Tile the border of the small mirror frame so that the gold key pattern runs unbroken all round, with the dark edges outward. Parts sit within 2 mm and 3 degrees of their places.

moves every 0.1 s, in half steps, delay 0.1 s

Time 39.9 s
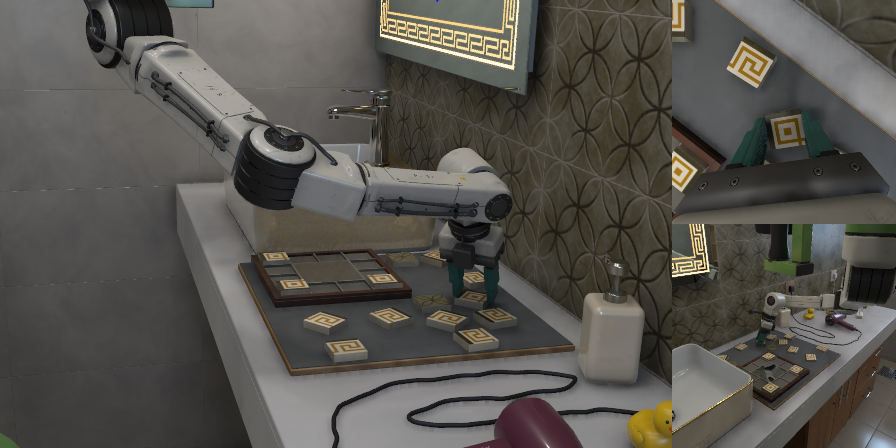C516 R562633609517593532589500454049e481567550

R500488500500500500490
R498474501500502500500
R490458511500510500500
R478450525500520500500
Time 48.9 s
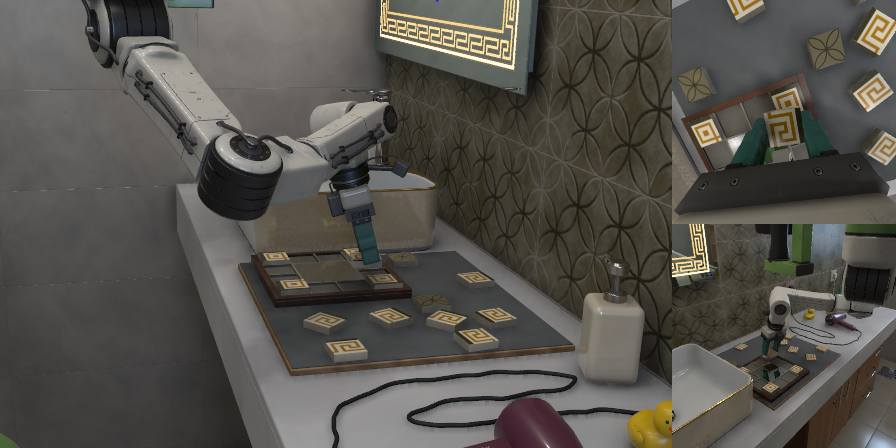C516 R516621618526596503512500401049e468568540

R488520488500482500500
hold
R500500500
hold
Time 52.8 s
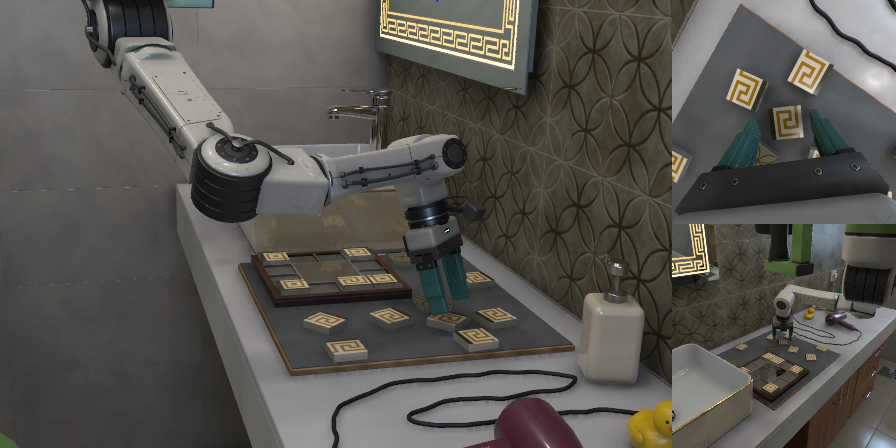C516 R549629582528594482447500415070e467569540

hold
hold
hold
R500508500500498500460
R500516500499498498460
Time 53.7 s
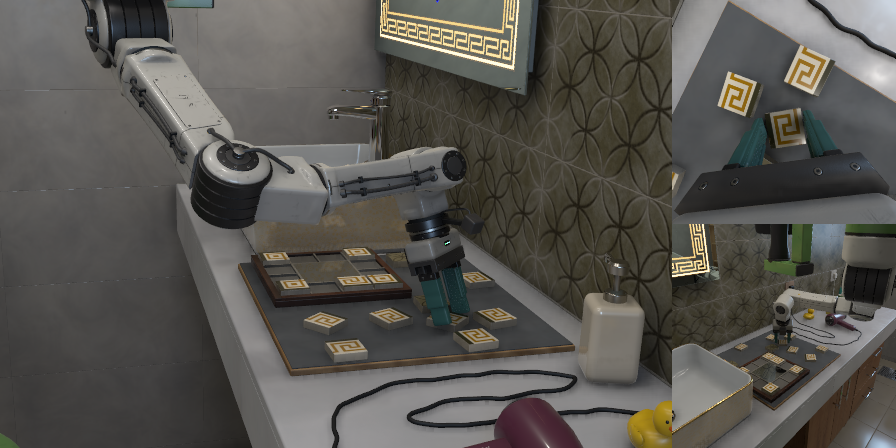C516 R549633581529594481445500417050e467571541

R500500500500500500490
R500498500500500500490
R500488500500500500490
R498474504500498500500
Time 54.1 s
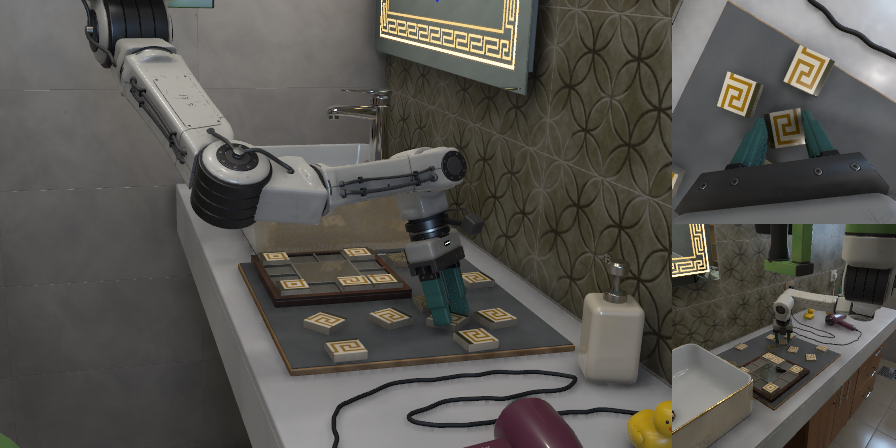C516 R549633581528594481444500417049e467571541

R490460518500490500500
R480450533500482500500
R464452556500476500500
R451462578500474500500
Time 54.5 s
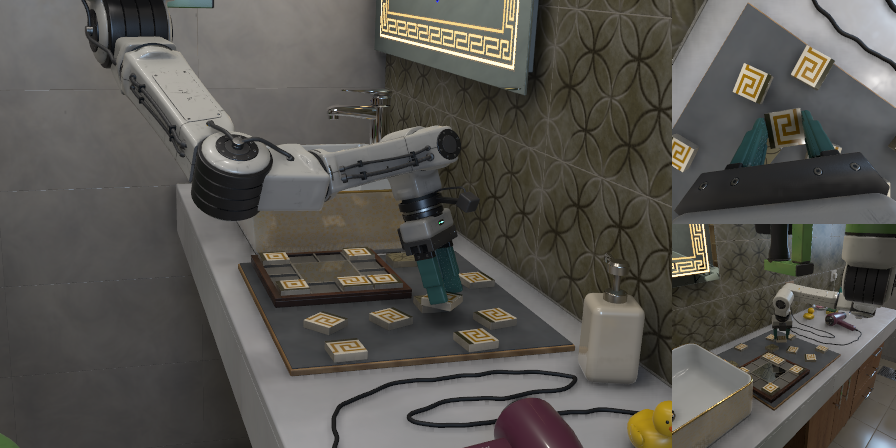C516 R546624586530594483452500412049e467568539

R444472586500474500500
R442480590501474502500
R440486591501472502500
R441490593500472500500e521512524
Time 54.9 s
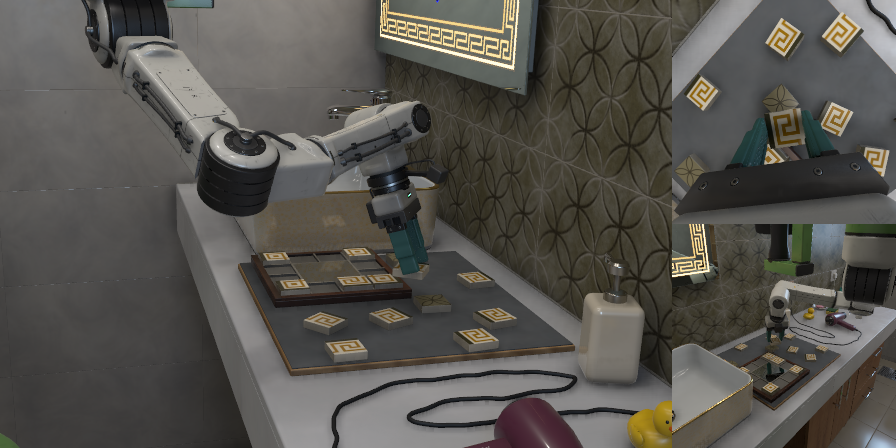C516 R534619604533594490470500405049e469567540

R442494590500474500500
R441498593501474502500
R443500592500472500500
R440504591500472500500
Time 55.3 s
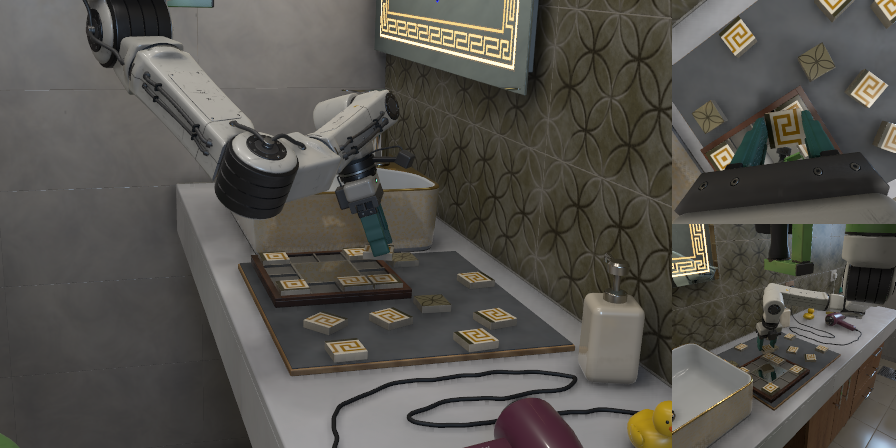C516 R522618624534594496490500401049e475569546

R440508591500472500500
R442510590501474502500
R445516584501474502500
R451524573500474500500
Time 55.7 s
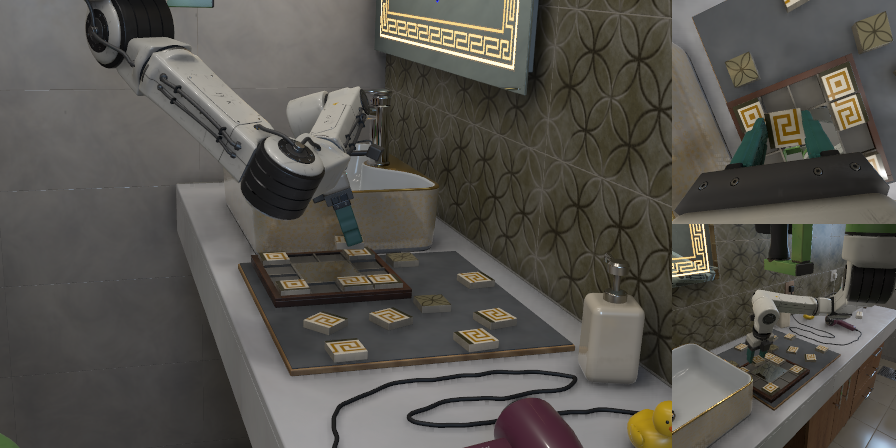C516 R509620643534594503510500400049e483572557

R464528554500476500500
R478528534500480500500
R489516516503488501500
R497506507
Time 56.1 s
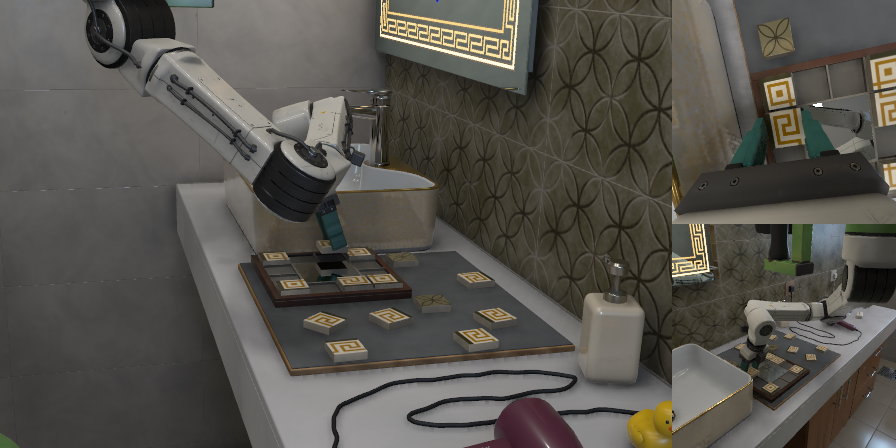C516 R503625653533594508525500403049e487575565

R500500500500500500500
hold
R500498500
hold
R500508500
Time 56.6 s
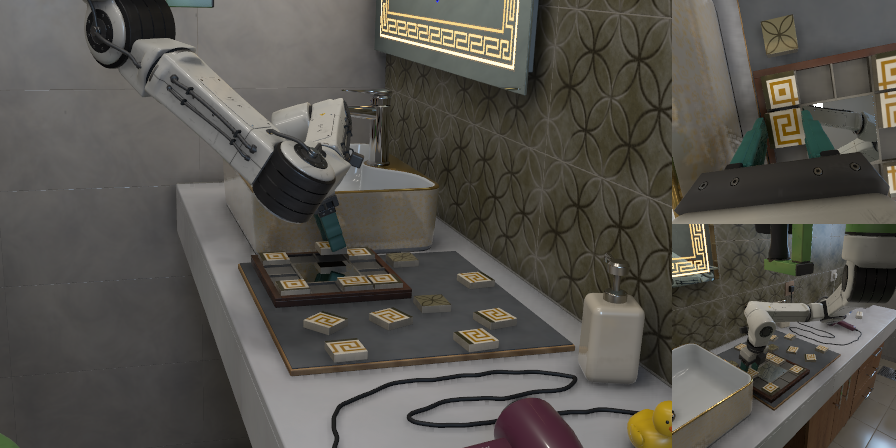C516 R502626653533594509526500403049e487576565

R501516497
R499520498
R500516500
R500510500
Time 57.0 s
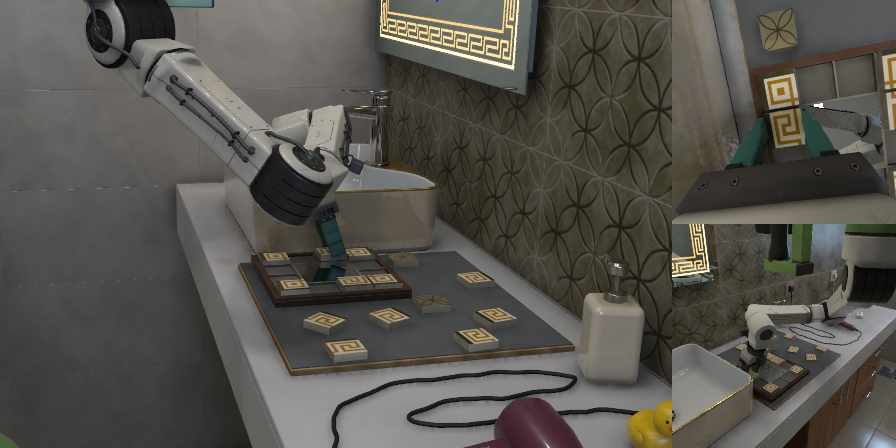C516 R503629653533594509526500403049e486577565

hold
hold
R500500500500500500500
R500500500500500500521
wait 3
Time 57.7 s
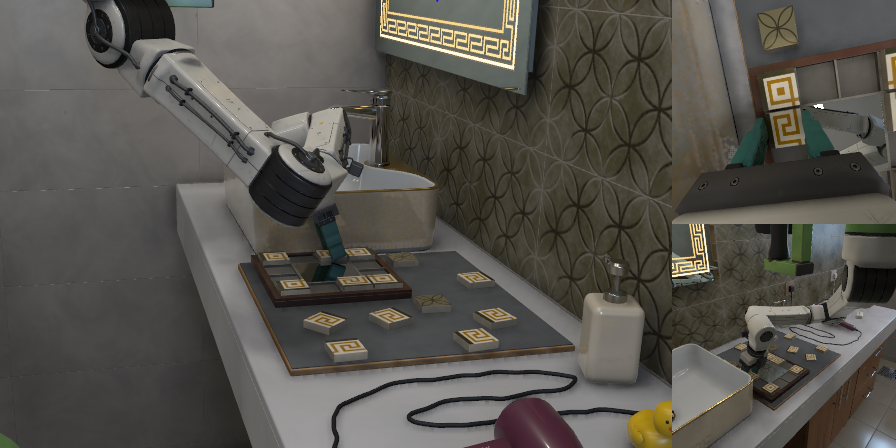C516 R503630653533594509526500403049e485577565

hold
hold
R500496500
R500486500
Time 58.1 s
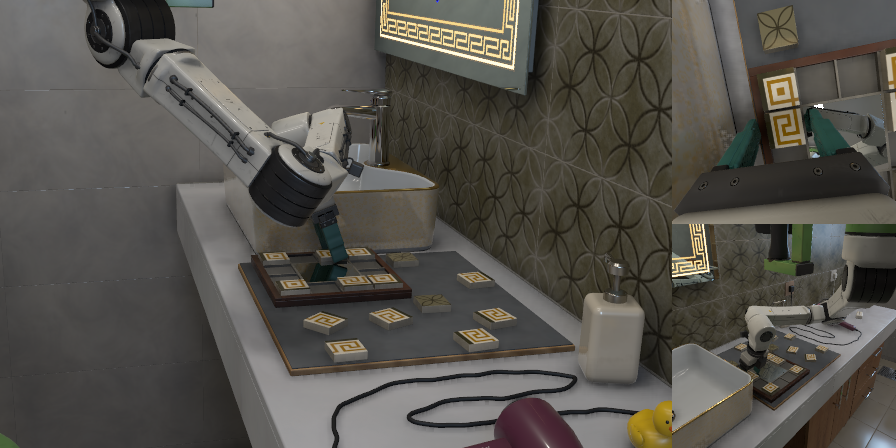C516 R503630653533594509526500403070e485577565

R500472496500502500500
R499462475500510500500
R498458450500522500500
R500464421500528500500e462494444
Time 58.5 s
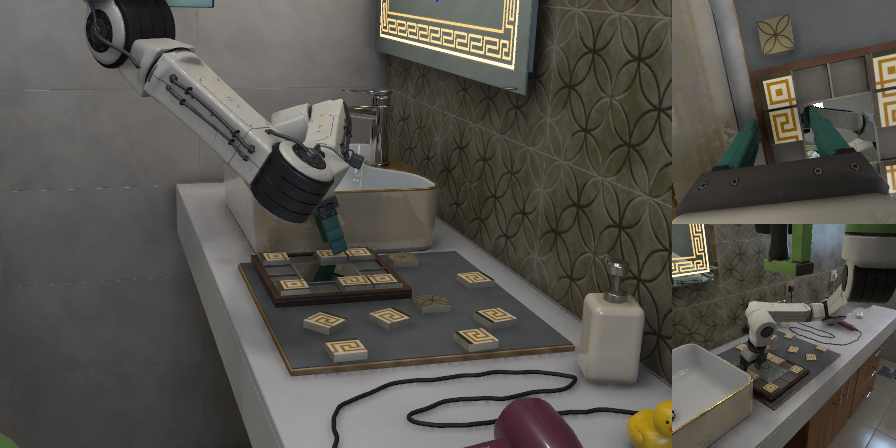C516 R503625651533594508523500403070e486575563

R499474401499532503500e457472423
R498484387499532503500e452452412
R498490387498532501500e441456412
R497496385499532503500
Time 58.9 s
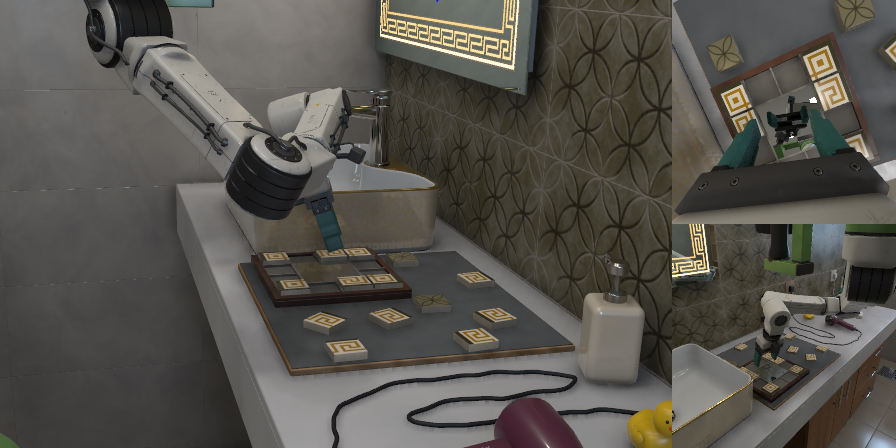C516 R502619632534594501501500400070e477569548

R496498388501532502500
R498504387501532502500
R498508387499532503500
R498514387498534501500
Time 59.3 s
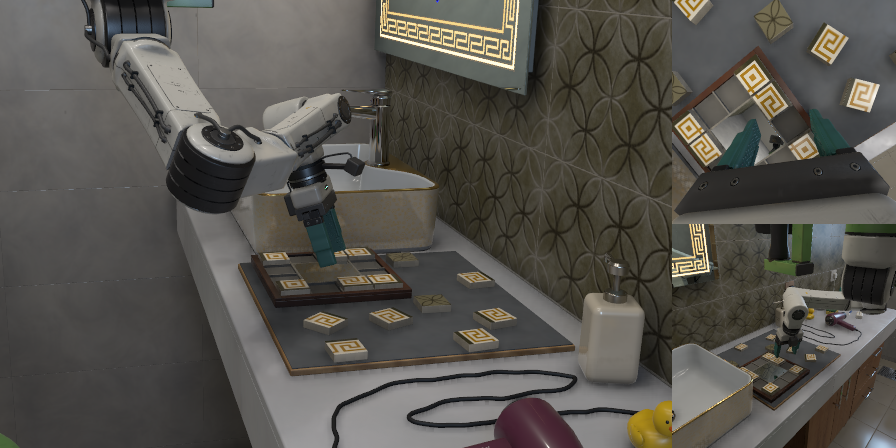C516 R502619608532595494478501402070e458564532

R496520391500532500500
R496528400501532502500
R496534411499532503500
R497538439499528503500
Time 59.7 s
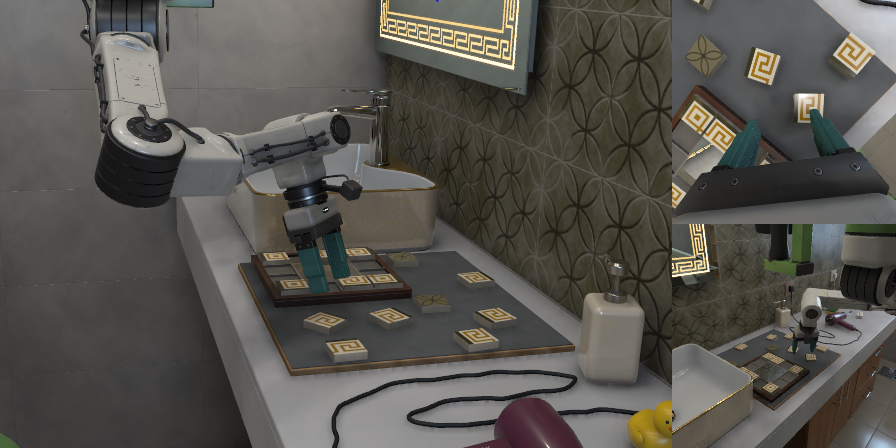C516 R501623585528595486455501411070e439561524

R498536466500524500500
R499522487
R500508496
R500500500500500500500
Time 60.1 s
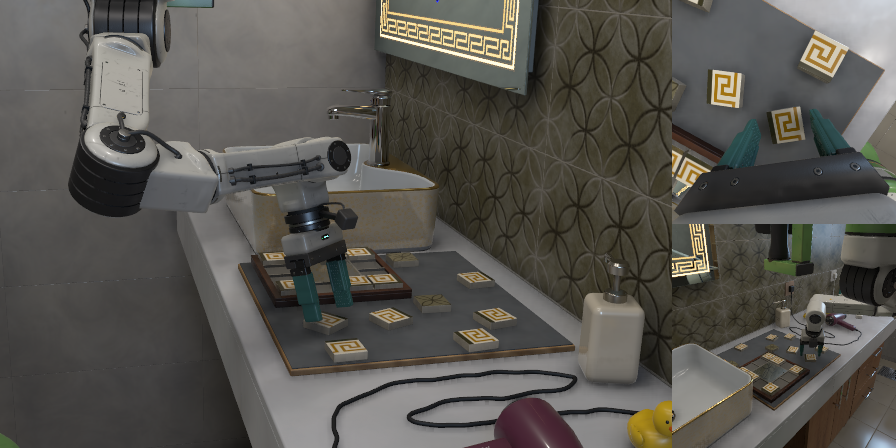C516 R501630576525595482441500419070e432564524

hold
R500498500
hold
R500504500500500500460
R500516500500500500460
R500518500500500500460
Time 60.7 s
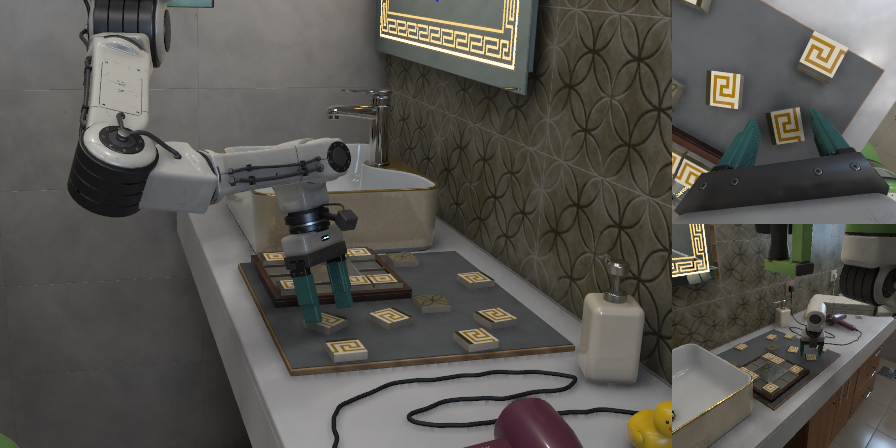C516 R501630576525595482441500419070e432564524

hold
hold
R500500500500500500460
R500500500500500500460
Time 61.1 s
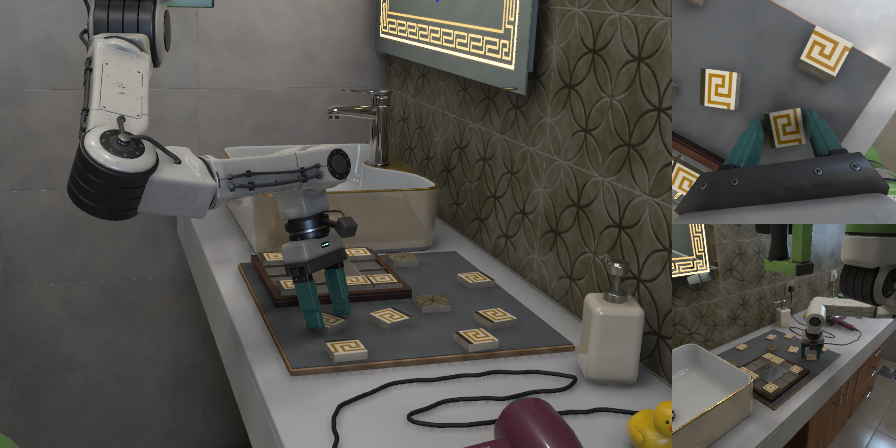C516 R501633576525595482441500419055e432565524

R500500500500500500490
R500494500500500500490
R500482500498500501490
R499466510500494500500
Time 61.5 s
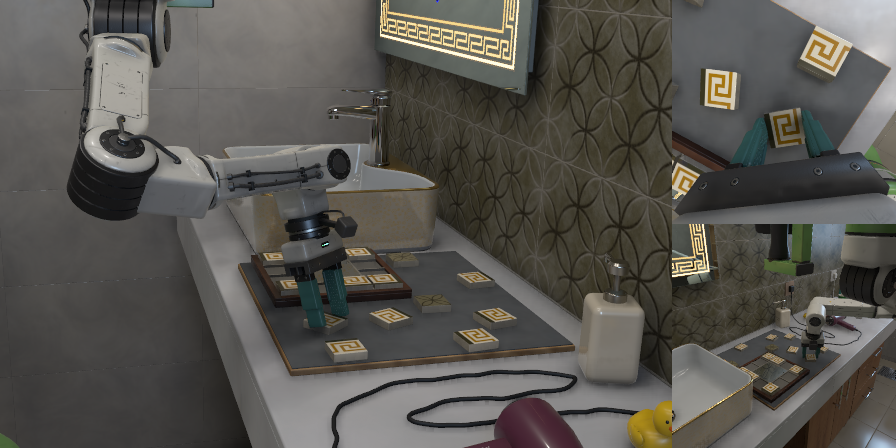C516 R501633576525595482441500419049e432565524

R496454528500484500500
R492448553500474500500
R488456582500470500500
R485466600500468500500
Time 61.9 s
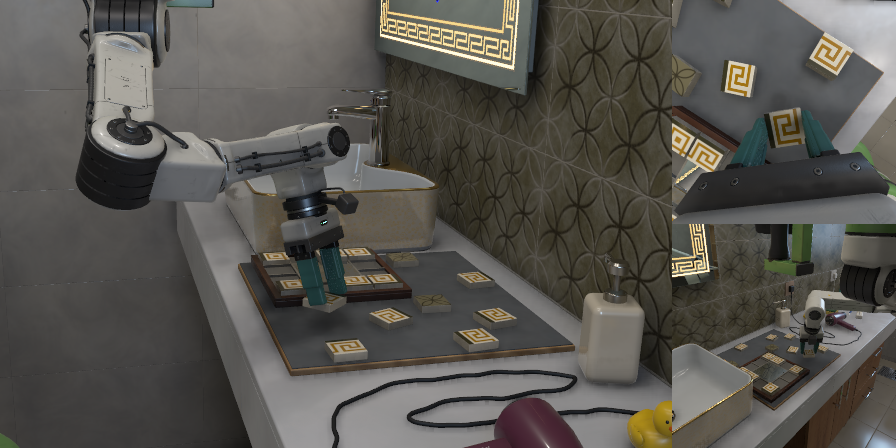C516 R500624581526595485450500413049e436561523

R484476607500468500500
R484484610500468500500
R484490610501468502500
R483494608501468502500
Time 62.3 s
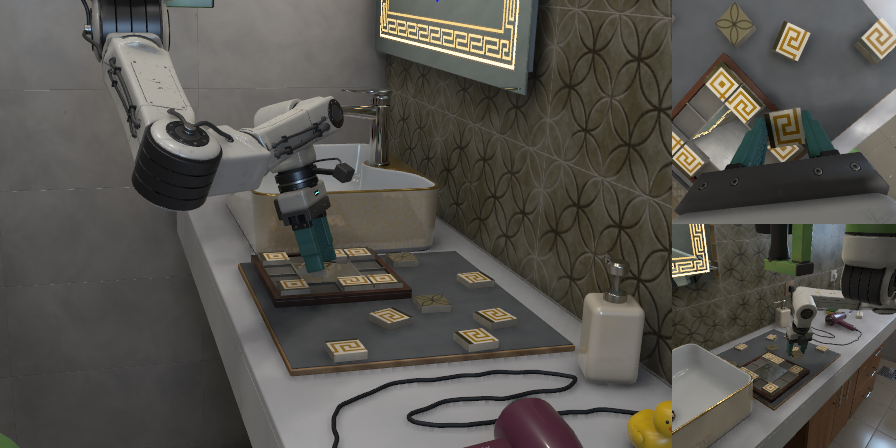C516 R497618603529595491471500404049e454563530

R483498608500468500500e606504569
R483504608500468500500e605502579
R484508610500468500500e595510590
R483514605502468499500e591496590
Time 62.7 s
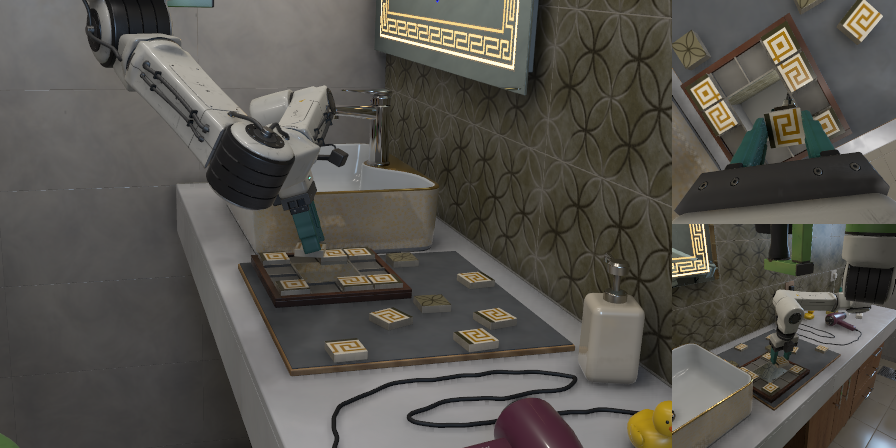C516 R493618626530595498495499400049e476566545

R483520596502468499500e576490585
R487526575500470500500
R491530552501474502500
R496524528501482502500
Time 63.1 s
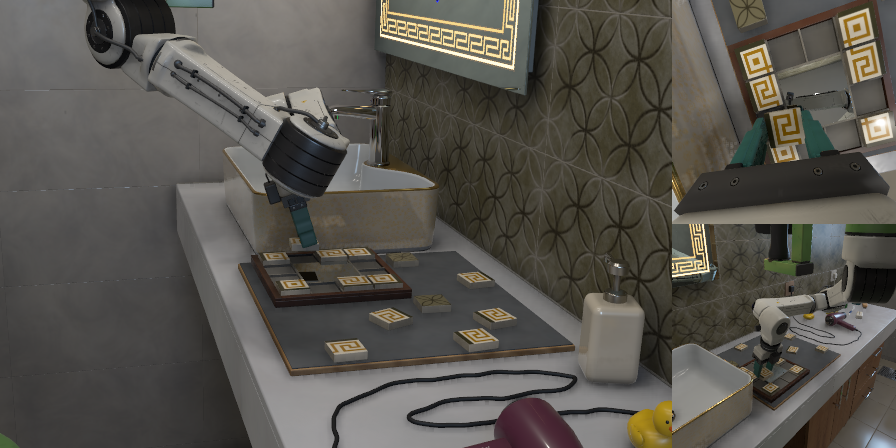C516 R490622646530595505517499402049e491566563

R499512510
R498502501502498499500
R499498498
hold
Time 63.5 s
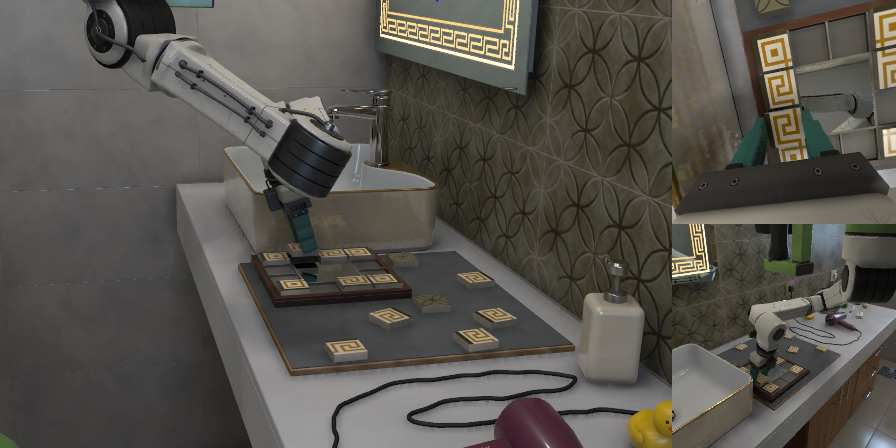C516 R489626650529595508525500403049e492567565

R500504500
R500512500
R500518500
R500518500
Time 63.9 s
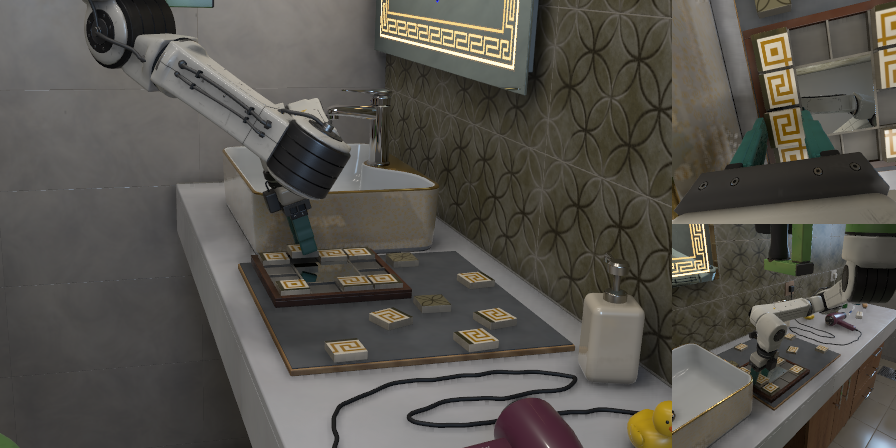C516 R489627650529595508525500403049e492567564

R500512500
R500506500
hold
hold
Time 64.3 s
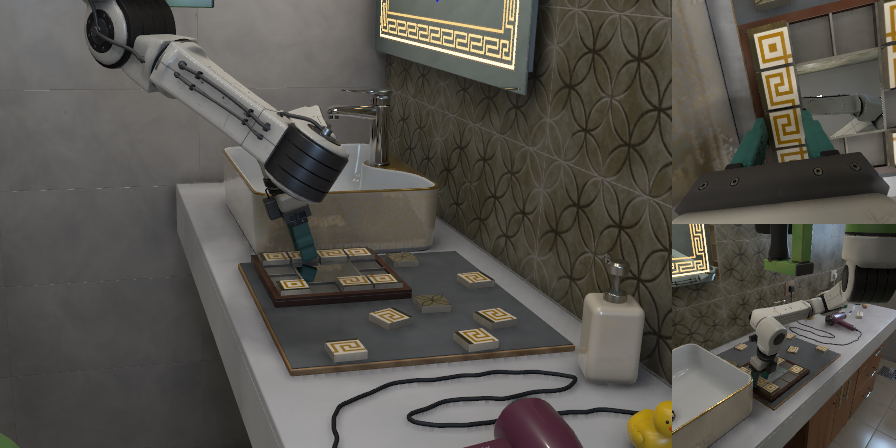C516 R489630650529595508525500403049e491568564

R500500500500498500521
hold
hold
hold
hold
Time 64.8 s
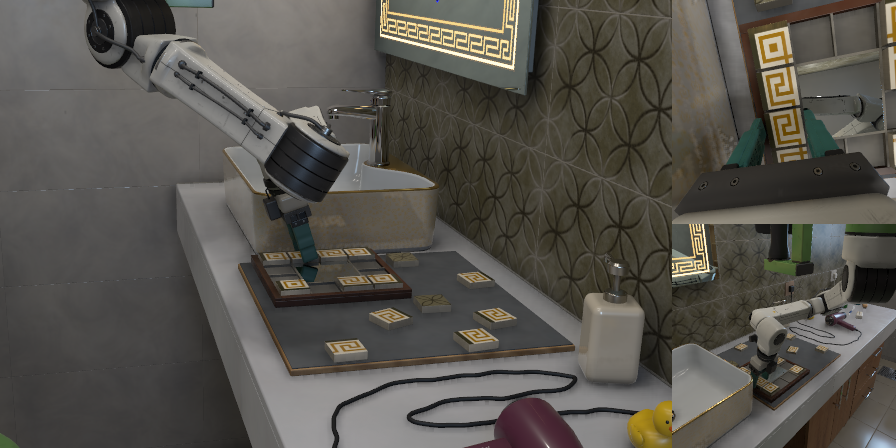C516 R489630650529595508526500404059e491568564

hold
R499496498
R499486498
R503472498500504500500
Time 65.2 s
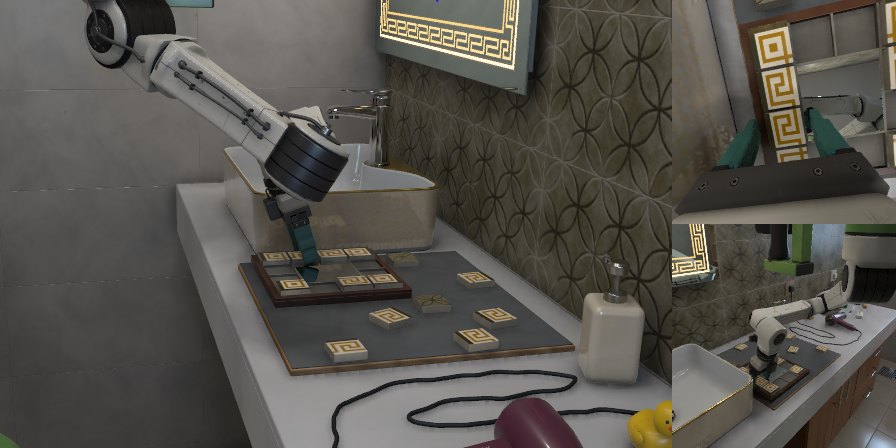C516 R489630650529595508526500404070e491568564

R520464483502514499500
R541460467501526497500
R563466446499534498500
R578476435500538500500
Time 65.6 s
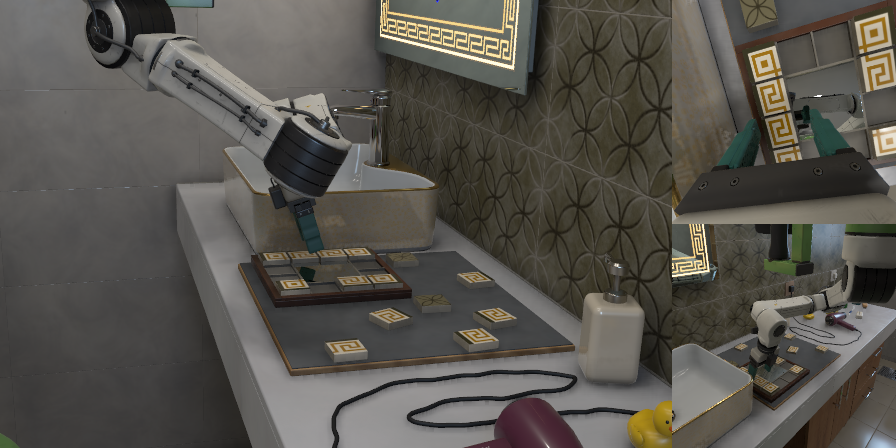C516 R494623646531595506517501401070e490565561

R587484427500540500500
R587488427499540498500
R587492427499540498500
R587494427499540498500
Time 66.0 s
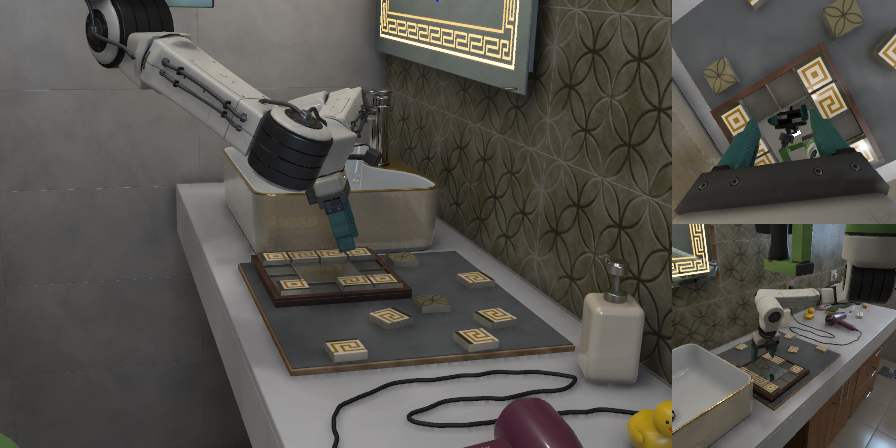C516 R511619632531595497488500401070e485561551

R586498426499540498500
R586500426499538498500
R585502428499538498500
R585504428499538498500
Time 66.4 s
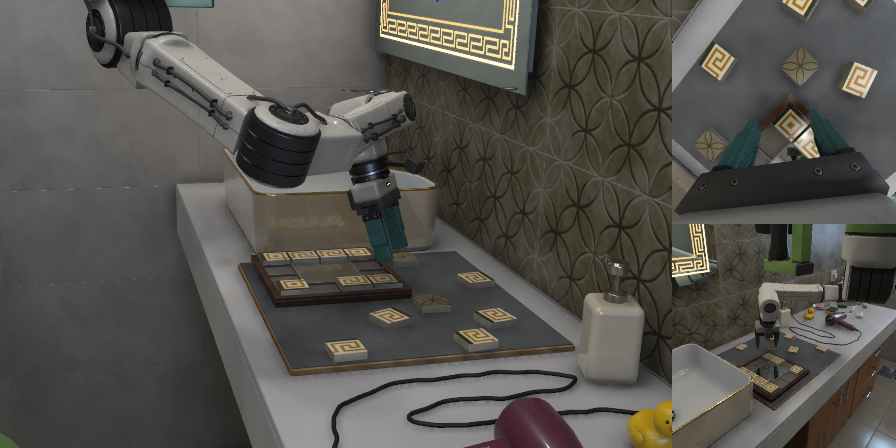C516 R530619616529595487460500408070e482559546

R585506428499540498500
R584510427499540498500
R584514429498540497500
R582518430498538497500
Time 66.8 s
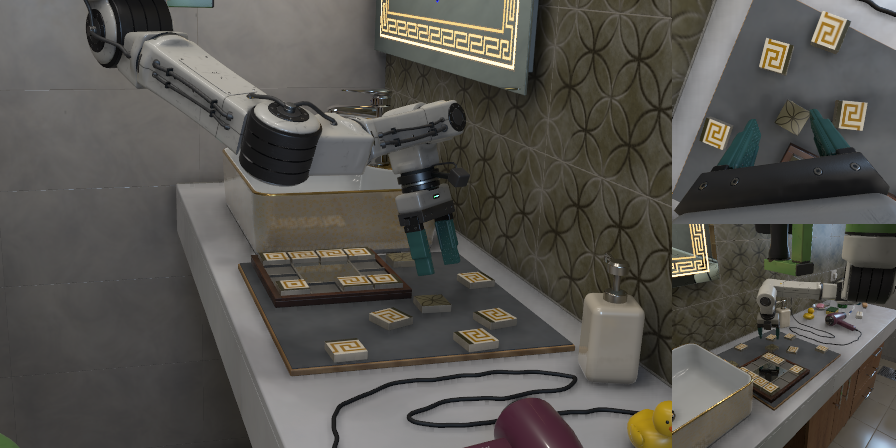C516 R548620601525595479435500424070e483558547

R576524436499538498500
R567532444499538498500
R547536461499534498500
R526532477499528498500
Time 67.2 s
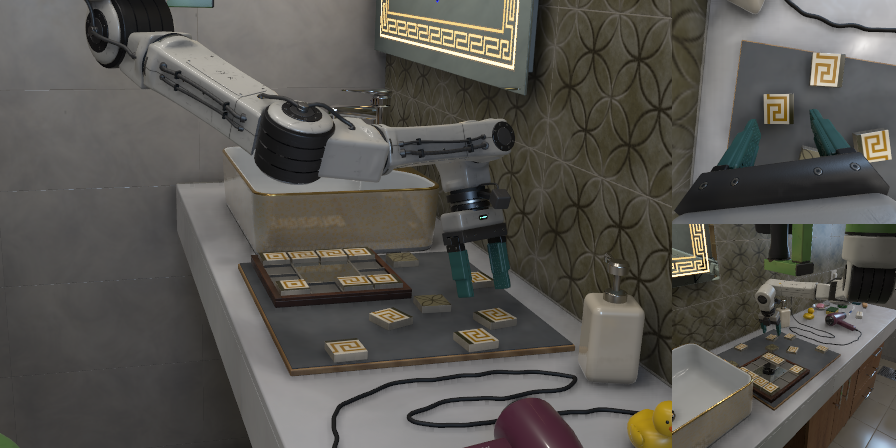C516 R564625587518594472416500445070e488559553

R510520489499516498500
hold
R500500500
hold
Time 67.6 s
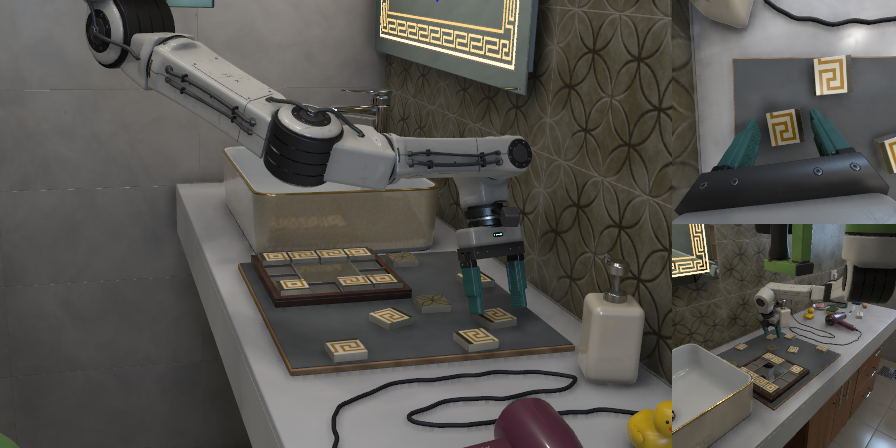C516 R567630584515594469410500457070e490561557

hold
hold
R500512500498500501460
R498522501498502501460
R499516503500500500460
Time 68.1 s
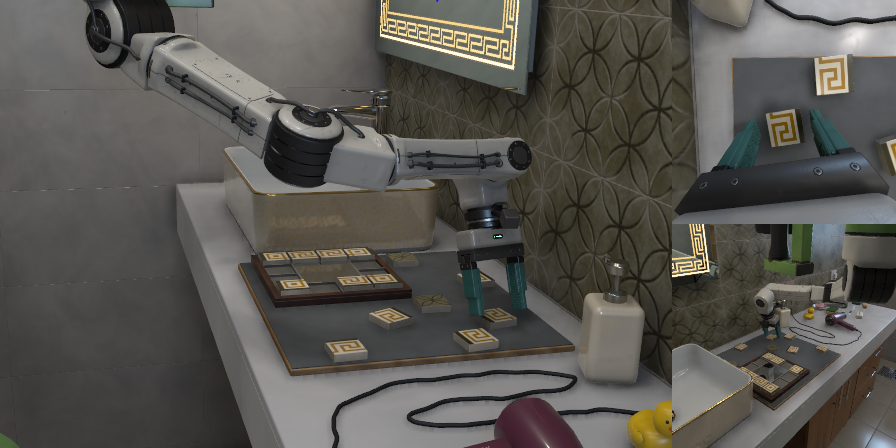C516 R567632584515594469410500457070e490561557

R500504500
R500498500500500500460
R500500500500500500460
R500500500500500500490
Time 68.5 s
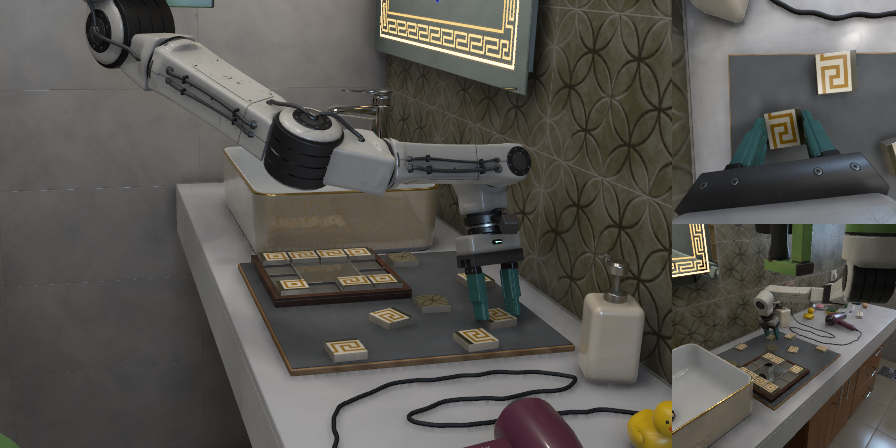C516 R567633584515594469410500457049e490562558

R500498500500500500490
R500488500500500500490
R498474501500498500500
R490462503500488500500
R477456509500474500500
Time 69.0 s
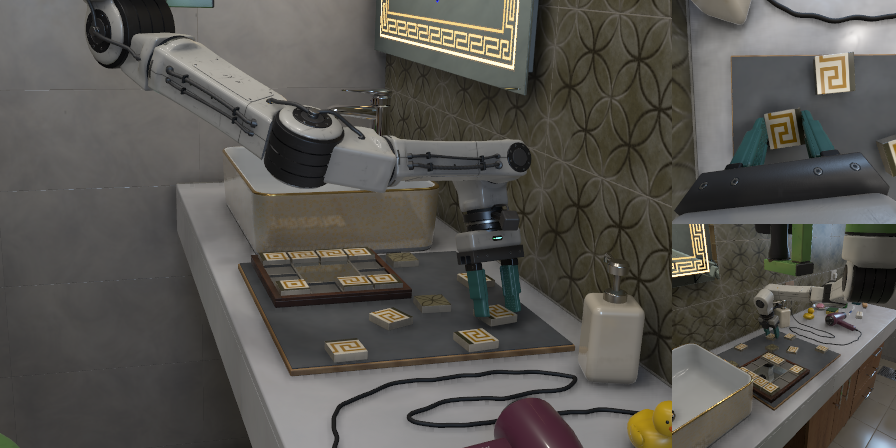C516 R567631584515594469410500456049e490561557

R455456518500464500500
R438462525500462500500
R429472528501462502500
R427480529501460502500
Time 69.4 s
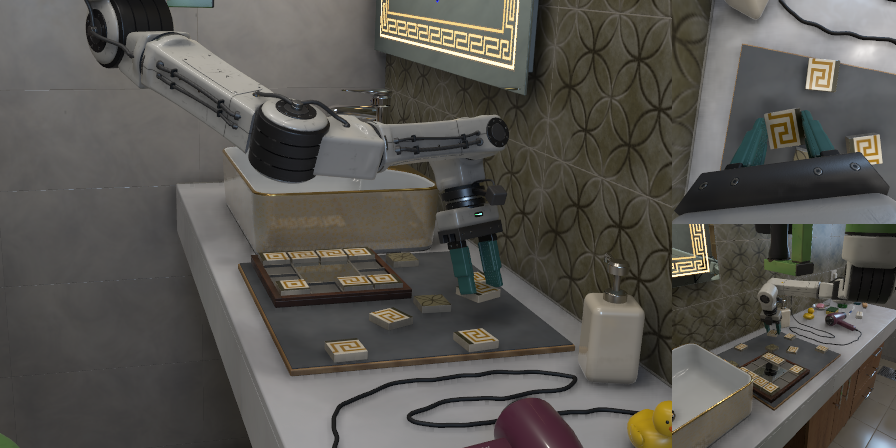C516 R559622587522594473422500437049e484557548

R425484530501460502500e459500462
R425488530500462500500
R422492530500462500500
R422494530501460502500
